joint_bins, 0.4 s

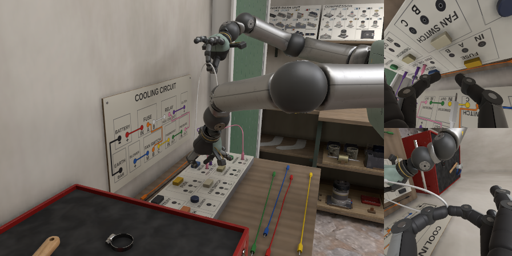R joints 100 33 -79 84 -42 32 82, 637 56 454, 11 90 -41, 5 41 91, 0, tips 0 -9 128, 23 77 145, 0 6 131, -23 77 145. L joints 94 39 -107 95 -42 1 12, 646 84 120, 32 -45 -83, 72 68 -9, 24, tips 0 21 145, 23 -103 129, 0 -20 147, -23 -100 131. Torso joints 725. Base. Camera 381 1023 544, 29 -91 -29, -95 -30 1

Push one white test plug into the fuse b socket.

128 128 128 128 128 128 128 0 128 128 128 128 128 128 128 128 128 128 128 128 128 128 128 128 128 128 128 48 128 128 128 128 128 128 128 128 128 128 128 128 128 128 128 128
